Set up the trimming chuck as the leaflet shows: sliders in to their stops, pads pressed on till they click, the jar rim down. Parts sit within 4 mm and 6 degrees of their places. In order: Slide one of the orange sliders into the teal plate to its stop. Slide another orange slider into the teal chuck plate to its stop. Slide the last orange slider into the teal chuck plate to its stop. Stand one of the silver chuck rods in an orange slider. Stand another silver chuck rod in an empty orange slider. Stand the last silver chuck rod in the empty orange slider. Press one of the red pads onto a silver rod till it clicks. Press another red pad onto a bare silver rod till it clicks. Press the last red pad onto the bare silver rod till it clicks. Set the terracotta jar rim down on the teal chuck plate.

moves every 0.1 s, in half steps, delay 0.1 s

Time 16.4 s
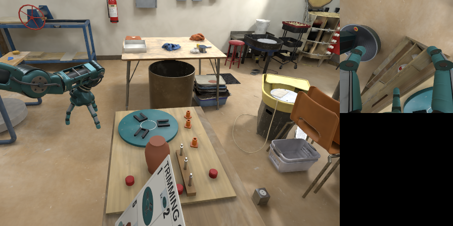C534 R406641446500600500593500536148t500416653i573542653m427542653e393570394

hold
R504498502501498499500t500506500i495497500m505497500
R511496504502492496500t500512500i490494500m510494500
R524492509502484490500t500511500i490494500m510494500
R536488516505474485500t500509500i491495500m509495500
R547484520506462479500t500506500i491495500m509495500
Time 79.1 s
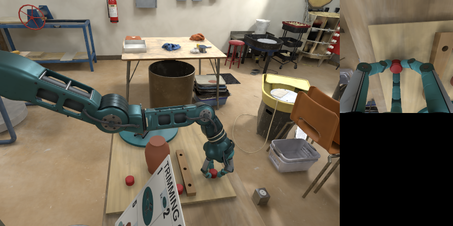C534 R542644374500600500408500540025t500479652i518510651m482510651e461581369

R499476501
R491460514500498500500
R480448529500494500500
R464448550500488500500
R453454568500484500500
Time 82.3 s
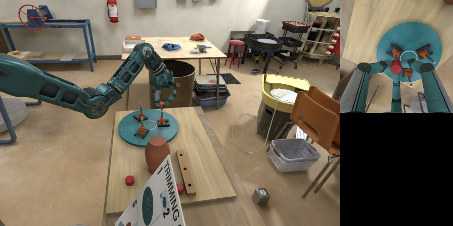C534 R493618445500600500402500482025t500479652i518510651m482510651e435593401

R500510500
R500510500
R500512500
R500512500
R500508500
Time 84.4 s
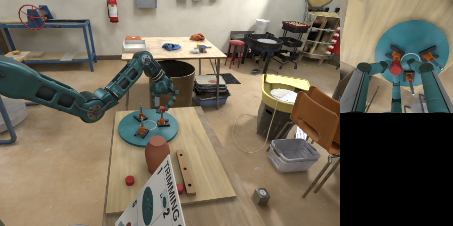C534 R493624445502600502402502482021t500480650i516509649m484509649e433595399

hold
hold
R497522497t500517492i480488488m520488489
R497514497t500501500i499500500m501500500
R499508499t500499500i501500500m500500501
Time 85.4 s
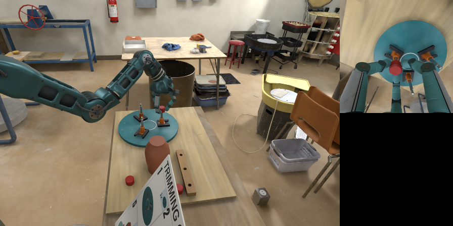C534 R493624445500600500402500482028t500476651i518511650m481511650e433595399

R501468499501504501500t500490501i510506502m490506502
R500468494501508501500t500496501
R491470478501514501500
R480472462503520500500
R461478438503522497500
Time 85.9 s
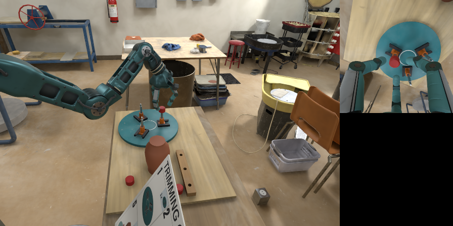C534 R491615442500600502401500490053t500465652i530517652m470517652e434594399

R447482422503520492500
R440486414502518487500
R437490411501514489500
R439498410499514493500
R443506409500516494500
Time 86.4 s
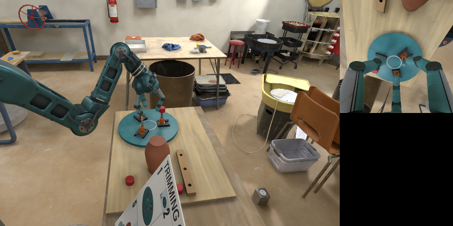C534 R477611420510599505401509507053t500465652i530517652m470517652e423607388

R449514406500516497500
R453522405499518501500
R460530407497520505500
R468538406495520510500
R479546407495520512500
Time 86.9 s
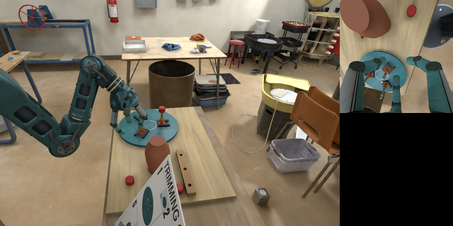C534 R464616394511599503403510524053t500465652i530517652m470517652e411616372

R491550409496520514500
R508550410496516511500
R522548414495512510500
R526542426495510507500
R526534445497506505500
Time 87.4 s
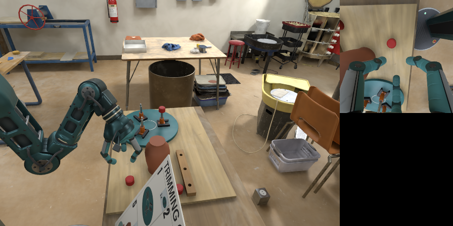C534 R465629370500600499408500538053t500465652i530517652m470517652e404618361

R518526468499504501500
R508522488
R500514497
hold
hold
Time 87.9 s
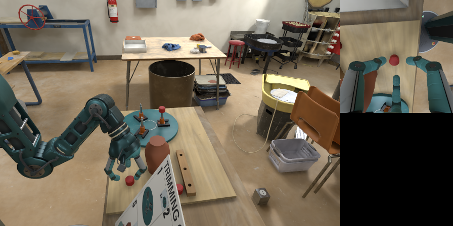C534 R468635364498600499409499541053t500465652i530517652m470517652e403619360

hold
R503508500t500503500i498499500m502499500
R504518502t500508500i493496500m507496500
R504530502501500499500t500512500i490494500m510494500
R505538503503498497500t500512500i490494500m510494500
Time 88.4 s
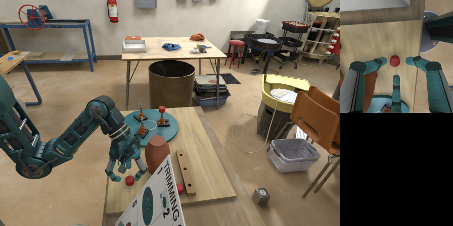C534 R468638364499600499409499541044t500470653i526515652m474515652e401619359

R504534502t500503499i497498499m503498499
R500524500t500506498i492495497m508495497
R500512500t500501500i499500500m501500500
Rt500505499i495497499m505497499
Rt500508497i491495496m509495496
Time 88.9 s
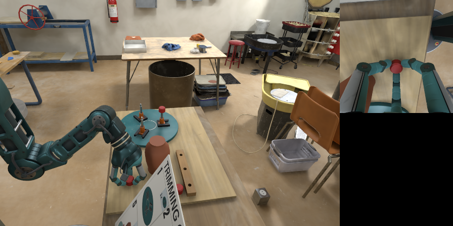C534 R469644364500600500408500540028t500478652i519511652m481511652e397619358

Rt500511496i487492494m513492494
Rt500510496
hold
R500498500
R500488500
R499476501
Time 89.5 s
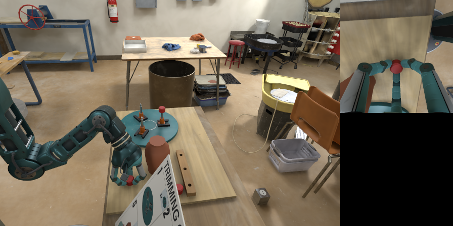C534 R469644364499600500408500540025t500479652i518510651m482510652e398619358

R491472514
R481470530500498497500
R468470552502494496500
R459468571503490495500
R459464587502484496500
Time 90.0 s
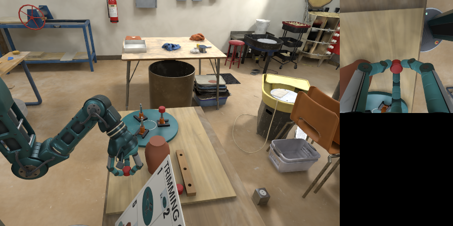C534 R464636373502600501407502537025t500479652i518510651m482510652e398619360

R466460594500478497500
R480460598499474499500
R491460601499472499500
R498462603497474500500
R502464605499476501500
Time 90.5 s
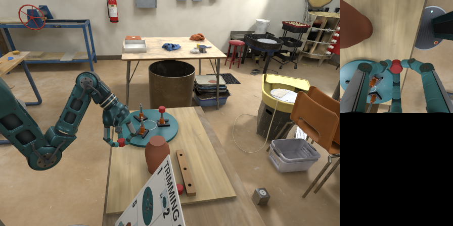C534 R457625399506600500401506516025t500479652i518510651m482510652e406617373

R509468607500478503500
R515474604500480503500
R520476605501482504500
R523478605502484506500
R523480605504486504500
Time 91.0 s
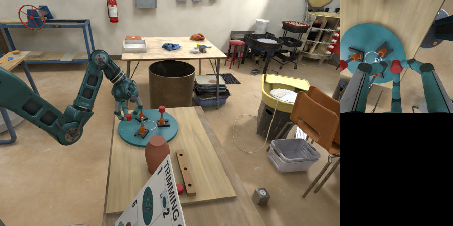C534 R461617428502600500400502497025t500480652i518510651m482510652e416607393

R523482602503484503500
R524484594503476503500
R525488579501468501500
R520494549500468500500
R513500521500472497500
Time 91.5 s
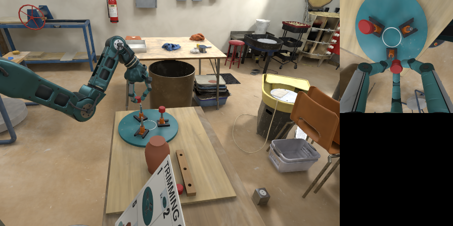C534 R467613453499600500403499475025t500479652i518510651m482510652e423596406

R507510505501482499500
R503518500500492500500
R501512499
R501504499501500499500
hold
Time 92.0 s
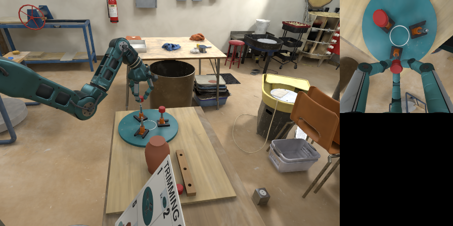C534 R468616455500600499407499464025t500479652i518510651m482510652e423597405

hold
hold
R500504500
R500506500
R497510500
R497510500
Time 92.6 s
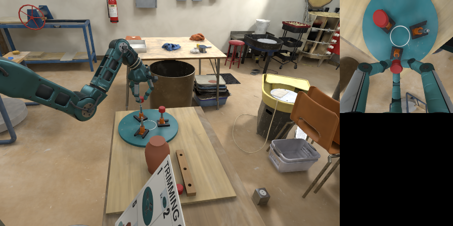C534 R468616455500600500407500464025t500479652i518510651m482510652e422598404

R499510499
R500512500
R500512500
R500510500
R500510500
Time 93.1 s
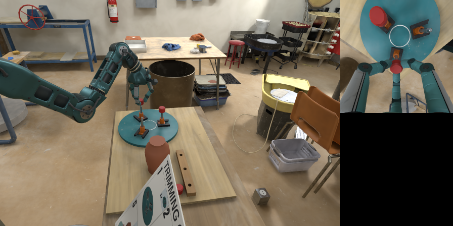C534 R468620455500600500407500464025t500479652i518510651m482510652e421599403

R500512500
R500510500
R500508500
hold
hold
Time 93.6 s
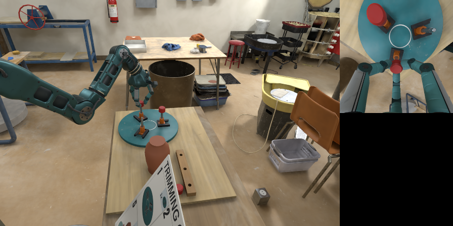C534 R468622455500600500407500464025t500479652i518510651m482510652e421600402

Ri488494494m512494494
Ri488494494m512494494
Rt500513494i484492491m517491491
R501504499t500524487i471485481m529484481
R501508499t500533478i462479467m539478467
R499510499i462479468m539478467
R499516499i462479468m539479467
R500520500i462479469m538479467
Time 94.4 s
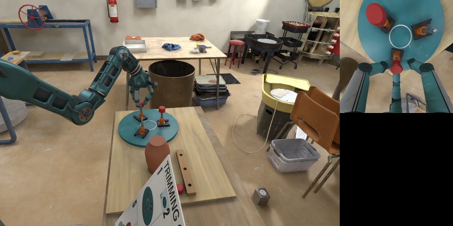C534 R468623454501600500407501464022t500481651i517510650m483510651e420601401

R500522500i463480469m538479468
R501526499i463480470m538479469
R501530499
R499534499497500503500
R499534499
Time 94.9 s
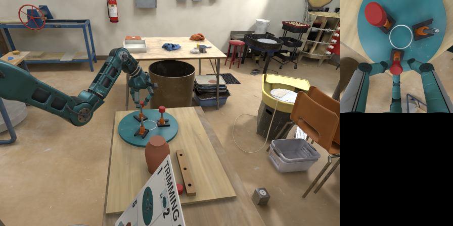C534 R468624454501600501407502464021t500481650i516509649m483510650e420601401

R499534499
hold
hold
R500524497t500517492i480488489m521488488
R500514497t500501500i499500500m501500500
R501508499t500499500i501500500m499500500
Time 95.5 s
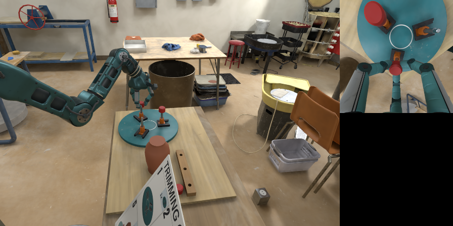C534 R468624454501600501407501464022t500480651i516509649m484510650e420601401

R501502499t500499500m499500500
R500496500t500499500i501500500m499500500
R499492499t500498499i501501500m499501500
R499482499t500494500i506503501m494503501
R500472500t500493500i508504502m493504501
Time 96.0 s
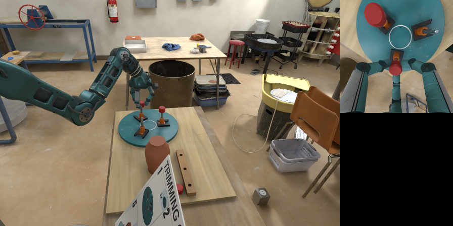C534 R468624454500600499407500464028t500477651i518510650m481511650e421601401

R504468496500506500500t500494501m494503501
R511470488500514503500i504502502m497502501
R523474472500526506500t500499501
R535478455500534506500
R551484434500536503500
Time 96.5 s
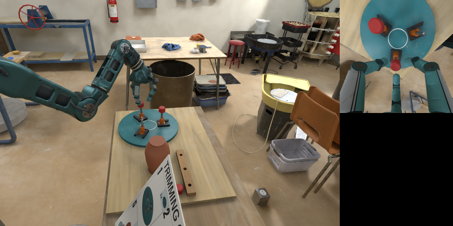C534 R472615450498600500403498477044t500470652i526515652m474515652e426597403

R563488417499530501500
R568496411499520501500
R568500411499514499500
R566504412500510497500
R566504412500508497500
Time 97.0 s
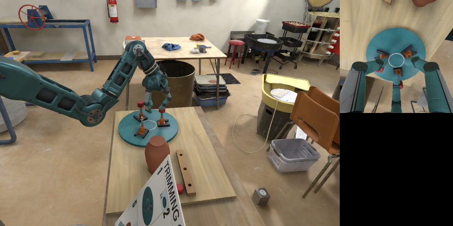C534 R487613429497600500400497499044t500470652i526515652m474515652e434597395

R566504412500508497500
R568504411499508496500
R567506409499510496500
R564508409500512497500
R558514409500516497500
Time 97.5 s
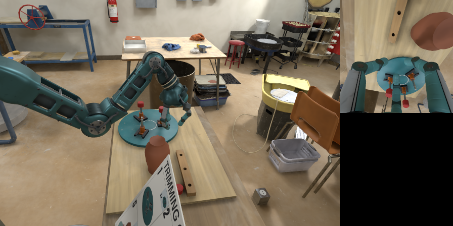C534 R506615405499600501400499507044t500470652i526515652m474515652e442597382

R551522407499520499500
R536536404497530503500
R521546406494540505500
R498556413491548505500
R481558421489552502500
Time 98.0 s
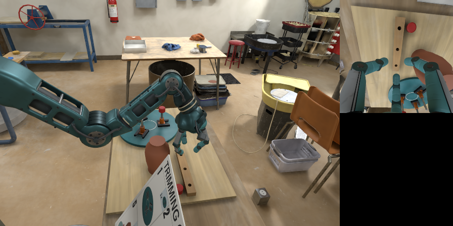C534 R518623379497600499405498531044t500470652i526515652m474515652e447597371

R469546426490552495500
R464528433494550490500
R469514444495540488500
R477508459496528490500
R486512478498516494500
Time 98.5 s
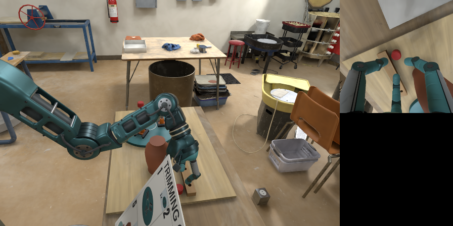C534 R510633358501600494431506572044t500470652i526515652m474515652e438605364

R495516491499508499500
R499512499
R500504500500500500500
hold
R500500500
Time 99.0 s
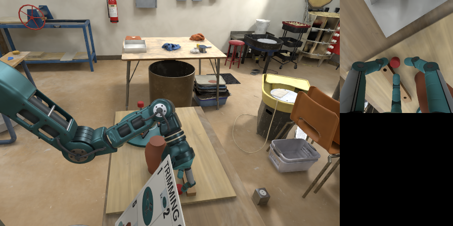C534 R509636356503600493435507576044t500470652i526515652m474515652e436606364

hold
R500508503501500499500
R501514504503498497500
R500520503
R499524501501500499500
R500524500
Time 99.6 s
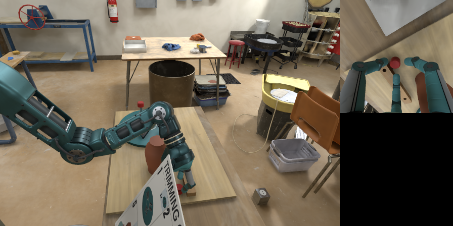C534 R509639357504600494435507575044t500470652i526515652m474515652e434607364

R500522500
R500520500
R501516501
hold
hold
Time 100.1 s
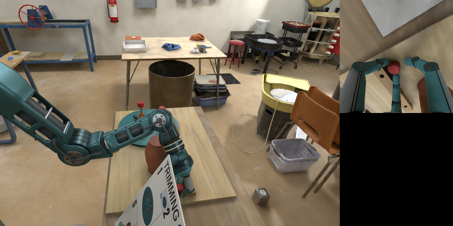C534 R509644357504600495435507576044t500470652i526515652m474515652e433608363

R500500500
hold
Rt500503500i498499500m502499500
Rt500508500i493496500m506496500
Rt500512500i490494500m510494500
Rt500512500i489494500m510494500
Rt500501499i498499499m501499499
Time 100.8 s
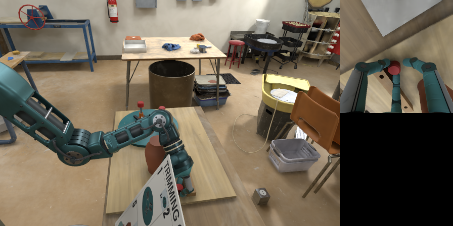C534 R509645357505600495435507576029t500478653i519511653m480512653e433608363

Rt500502497i496498496m505497496
Rt500504496i493496495m508496495
Rm507496496
Rt500506498i493496497m508496497
hold
